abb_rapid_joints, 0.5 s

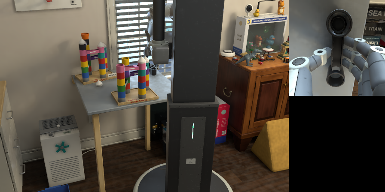R joints -20 92 -26 37 20 56 56, 800 158 755, 12 4 -99, 32 -95 0, 24, tips 0 -24 175, 30 23 178, 0 23 178, -30 23 178. Torso joints 893. Base. Camera -1356 247 1526, 91 -2 -42, -2 -100 -1
MoveAbsJ [-20.4,92.3,-26.1,37.1,20.0,56.4,56.4], vmax, fine, tool0;
g_MoveTo 23.7;
Set_thumb [0.0,-23.8,175.3];
Set_index [30.3,23.5,177.6];
Set_middle [0.0,23.1,177.8];
Set_ring [-30.3,23.0,177.8];
Set_torso [892.6];
Set_base [0.0,0.0,0.0];

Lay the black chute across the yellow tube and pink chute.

MoveAbsJ [-22.1,85.2,-25.3,46.1,20.3,54.9,54.5], vmax, fine, tool0;
g_MoveTo 7.8;
Set_thumb [0.0,-14.0,171.5];
Set_index [30.3,18.4,176.2];
Set_middle [0.0,17.8,176.0];
Set_ring [-30.3,17.8,176.0];
